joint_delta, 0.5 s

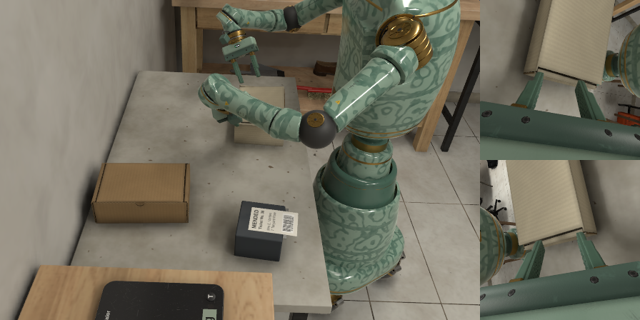R joints 45 33 -38 97 131 -120 12, 421 -122 102, -33 58 -75, 88 -10 -46, 51. L joints 64 35 -62 82 141 -114 -8, 449 132 102, -44 -50 -75, -88 9 46, 51. Torso joints 317. Base. Camera 555 1323 911, -6 -78 -63, -100 5 5

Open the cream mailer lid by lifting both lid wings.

R308527617727242591391500 L337613612748238688387500 B500500500
